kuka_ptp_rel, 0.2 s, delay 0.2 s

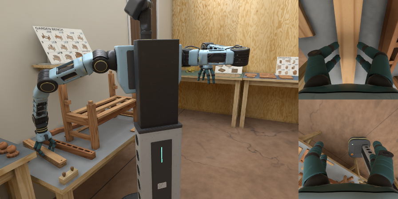R joints 91 130 -80 134 -83 98 4, 218 -468 411, 0 0 -100, -100 0 0, 112, tips 19 -66 131, 19 66 131, -19 66 131, -19 -66 131. L joints 24 75 -79 60 -70 37 -80, 269 604 38, 0 -1 -100, 61 -80 0, 38, tips 19 27 130, 19 -28 131, -19 -27 130, -19 27 131. Torso joints 714. Base. Camera -915 273 648, 92 -27 -27, -29 -96 -3

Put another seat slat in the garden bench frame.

R: PTP_REL {A1 -0.01, A2 -0.05, A3 0.01, A4 -0.01, A5 0.00, A6 0.01, A7 0.03}
L: PTP_REL {A1 3.38, A2 6.01, A3 2.27, A4 8.53, A5 -6.98, A6 6.51, A7 11.46}
L: GRIP(23.8)
